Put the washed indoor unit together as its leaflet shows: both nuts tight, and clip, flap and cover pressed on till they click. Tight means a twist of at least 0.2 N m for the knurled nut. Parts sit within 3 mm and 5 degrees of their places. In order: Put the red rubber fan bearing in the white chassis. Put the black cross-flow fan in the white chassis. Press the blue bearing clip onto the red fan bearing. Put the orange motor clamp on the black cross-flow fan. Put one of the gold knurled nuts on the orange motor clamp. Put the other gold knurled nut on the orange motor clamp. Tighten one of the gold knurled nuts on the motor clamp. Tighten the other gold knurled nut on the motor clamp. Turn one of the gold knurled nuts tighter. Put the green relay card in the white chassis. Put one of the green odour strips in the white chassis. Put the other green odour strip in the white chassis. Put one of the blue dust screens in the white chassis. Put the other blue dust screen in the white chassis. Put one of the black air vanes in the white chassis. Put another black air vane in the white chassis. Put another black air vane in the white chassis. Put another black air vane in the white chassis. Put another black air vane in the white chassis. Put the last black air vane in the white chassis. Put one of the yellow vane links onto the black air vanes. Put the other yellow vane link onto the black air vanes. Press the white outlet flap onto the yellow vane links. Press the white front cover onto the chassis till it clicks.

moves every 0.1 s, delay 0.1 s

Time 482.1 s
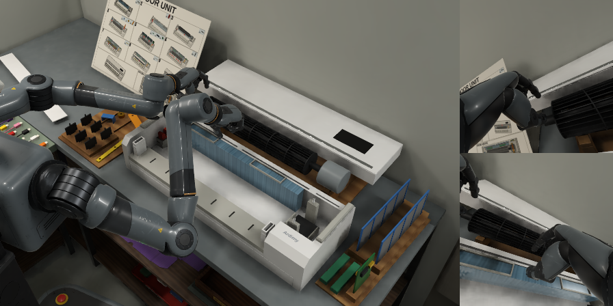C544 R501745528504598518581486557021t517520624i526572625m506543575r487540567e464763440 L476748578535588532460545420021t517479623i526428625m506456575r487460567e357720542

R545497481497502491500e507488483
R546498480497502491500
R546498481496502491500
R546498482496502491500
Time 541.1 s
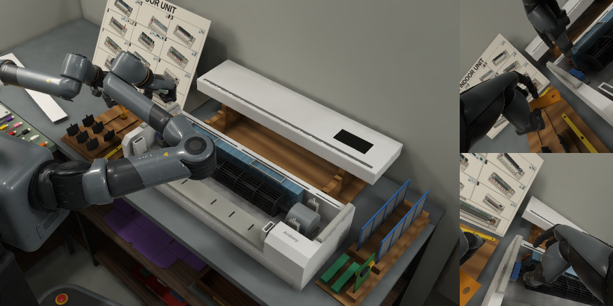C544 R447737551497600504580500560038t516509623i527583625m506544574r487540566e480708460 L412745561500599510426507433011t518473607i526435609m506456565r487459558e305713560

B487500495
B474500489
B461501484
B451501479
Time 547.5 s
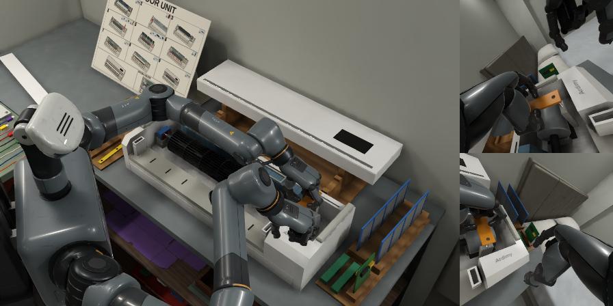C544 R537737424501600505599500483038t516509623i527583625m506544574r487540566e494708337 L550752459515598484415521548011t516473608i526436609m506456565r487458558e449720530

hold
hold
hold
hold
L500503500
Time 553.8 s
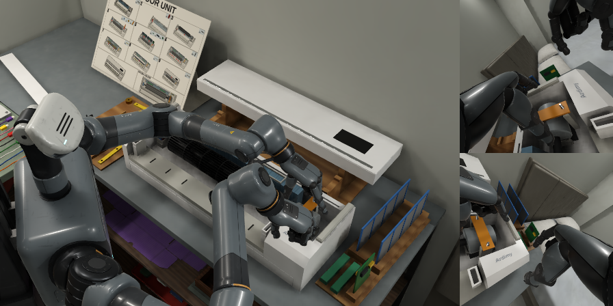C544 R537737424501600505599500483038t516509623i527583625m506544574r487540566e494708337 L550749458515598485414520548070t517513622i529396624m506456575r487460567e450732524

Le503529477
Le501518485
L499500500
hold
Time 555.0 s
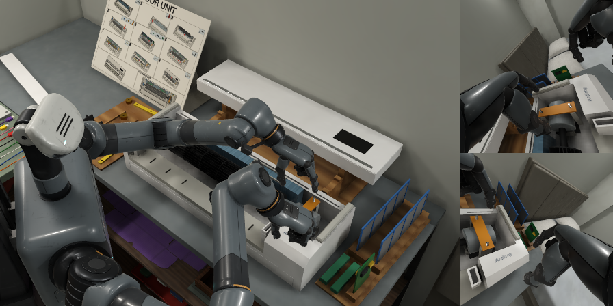C544 R537737423501600505599500483038t516509623i527583625m506544574r487540566e494708337 L544736467516598487406519529048t517497624i528410626m506456575r487460567e449741520

L470504544499484502500t500487500i499510500
L470505544500484502500t500488500i499511500
L470504544500484502500t500491500i499511500
L470504544500484502500t501500500i500503500
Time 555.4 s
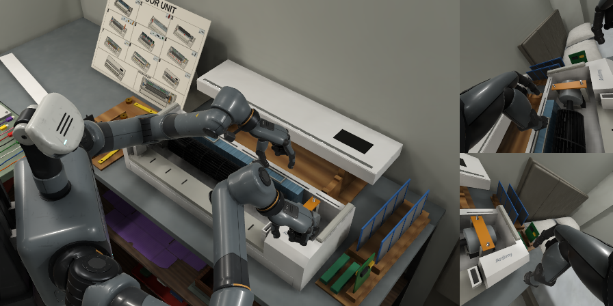C544 R538737423501600505599500483038t516509623i527583625m506544574r487540566e494708337 L532737485518598490402518507029t517484624i527420625m506456575r487460567e437746530

L499498503500500500500t501486498i499516497m500500498r500500498
Lt502472492i497529491m500500497r500500497
Lt503465488i497534487m500500497r500500497
Lt503474490i498524490m500500497r500500497
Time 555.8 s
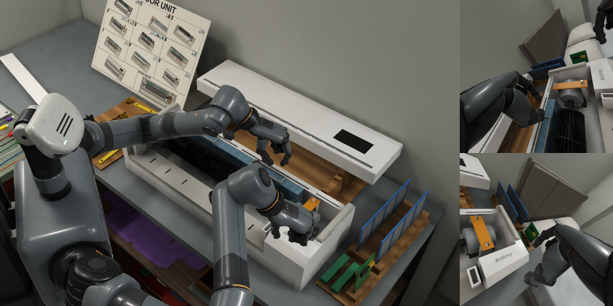C544 R537737423501600505599500483038t516509623i527583625m506544574r487540566e494708337 L532737485517598490402518508000t518464620i524444620m506456572r487460564e436746530

Lt502487495i499511495m500500497r500500497
Lt499522506i502478507m500500504r500500504
Lt499523505
Lm500500504
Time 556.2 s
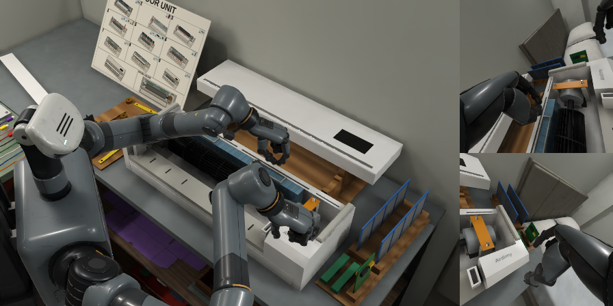C544 R537737423501600505599500483038t516509623i527583625m506544574r487540566e494708337 L532737485517598490402518508000t517465621i525440622m506456572r487460564e436746530

Lt500509501
hold
Lt500500501i500501500
Lt500499500i500501500e496491508
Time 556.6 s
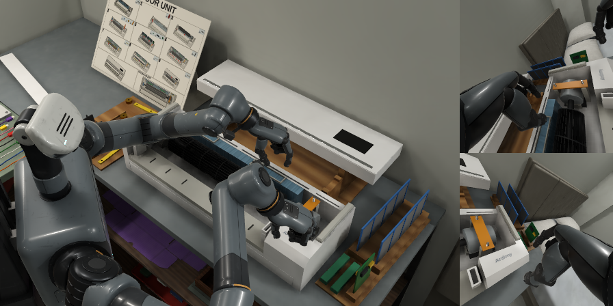C544 R537737423501600505599500483038t516509623i527583625m506544574r487540566e494708337 L532737485517598490402518508022t517480623i526427625m506456575r487460567e436746530

Le493480516
Le491475519
Le491475517
Le493481512
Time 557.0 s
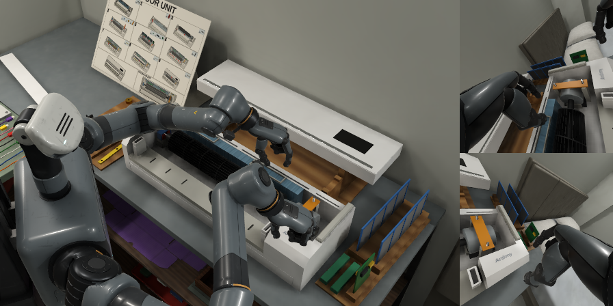C544 R537737424501600505599500483038t516509623i527583625m506544574r487540566e494708337 L532737486517598490402518508020t517479623i526428625m506456575r487460567e434739536

hold
hold
hold
L500500500
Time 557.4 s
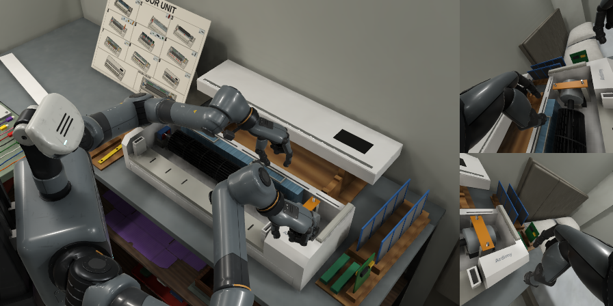C544 R537737424501600505599500483038t516509623i527583625m506544574r487540566e494708337 L532737485517598490402518508020t517479623i526428625m506456575r487460567e432734539

hold
L496500506500497500500
R500500500 L488501518500493500500
L479503530499489501500
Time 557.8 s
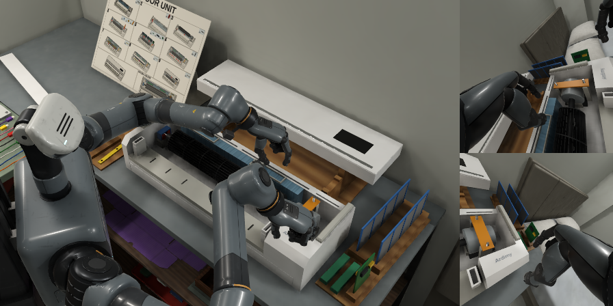C544 R538737423501600505599500483038t516509623i527583625m506544574r487540566e494708337 L531737487517598491402518505020t517479623i526428625m506456575r487460567e432734539

L472504539499486501500
L469503544499484501500
L469503544500484502500
L469504544500484503500
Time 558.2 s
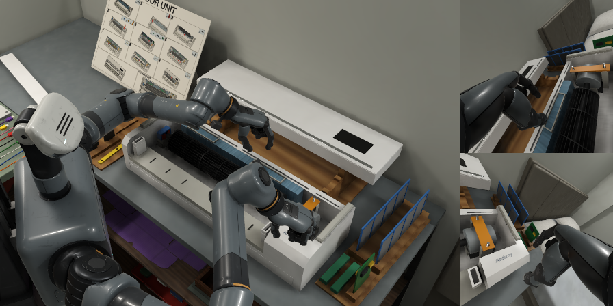C544 R537737424501600505599500483038t516509623i527583625m506544574r487540566e494708337 L519738505518598493403517483021t517479623i526428625m506456575r487460567e417735545

L469505544499484502500
L469504545499483502500e459491507
L469504545500483502500
L468504545500484502500
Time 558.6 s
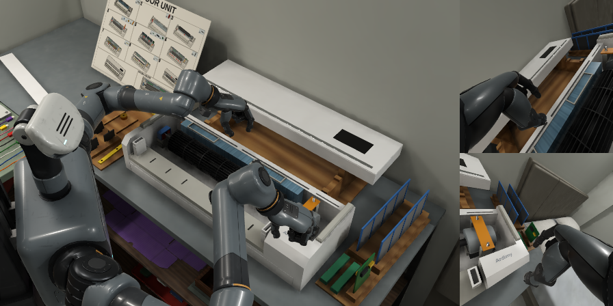C544 R537737424501600505599500483038t516509623i527583625m506544574r487540566e494708337 L505740525517598496410514459021t517479623i526428625m506456575r487460567e399732549

L467504544500484503500
L467504543499483503500
L466504542499483502500
L465504542500483502500
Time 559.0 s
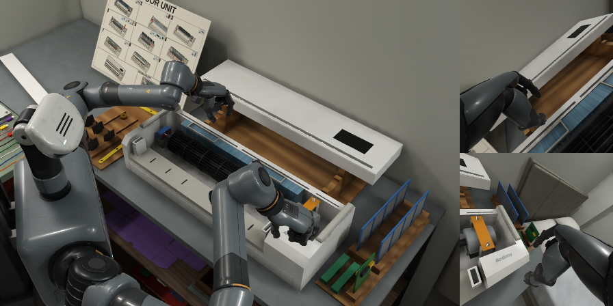C544 R537737424501600505599500483038t516509623i527583625m506544574r487540566e494708337 L491742544515599499422511438021t517479623i526428625m506456575r487460567e383731549

L463505541500483502500
L462505540500483502500
L461505540500483503500
L461505539499483503500
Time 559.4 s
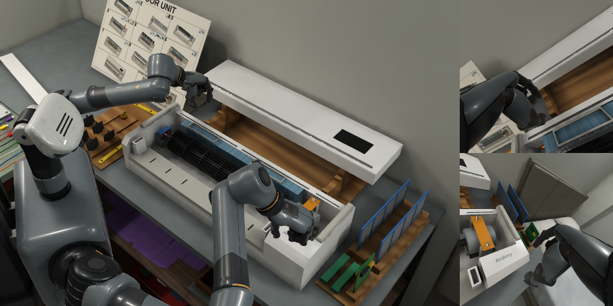C544 R537737424501600505599500483038t516509623i527583625m506544574r487540566e494708337 L474744561513599502440509421021t517479623i526428625m506456575r487460567e372736545

L460505537499482502500
L458505536500482502500
L457505535500483503500
L456505534499483503500e484504490
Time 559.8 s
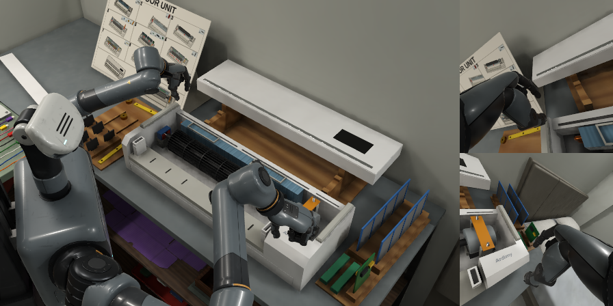C544 R537737424501600505599500483038t516509623i527583625m506544574r487540566e494708337 L457745578509599504462507408021t517479623i526428625m506456575r487460567e364741540

L455505534499483502500e485503490
L456505532499484502500e487504491
L455505532500483502500e489504492
L455505531500483502500e490503492
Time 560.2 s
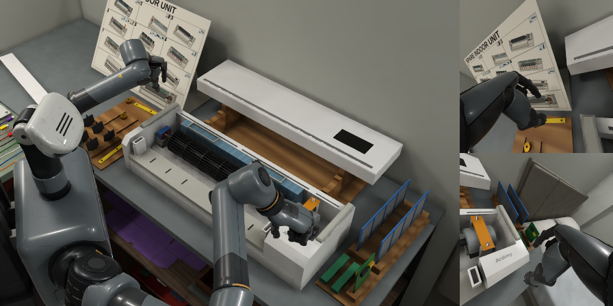C544 R537737424501600505599500483038t516509623i527583625m506544574r487540566e494708337 L437747592506600504486505401021t517479623i526428625m506456575r487460567e357743536

L454505531499483502500e491501494
L454505531499483502500e492499495
L455505531500484502500
L458511529500484502500
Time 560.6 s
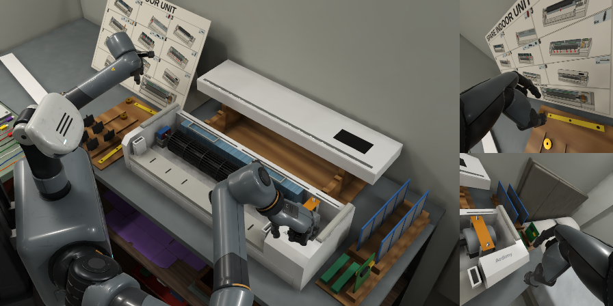C544 R537737424501600505599500483038t516509623i527583625m506544574r487540566e494708337 L417749606502600504511504401021t517479623i526428625m506456575r487460567e353744533

L464524525499483502500
L474537518500483502500
L487548509500487502500e498509494
L496548503500491502500e499510494
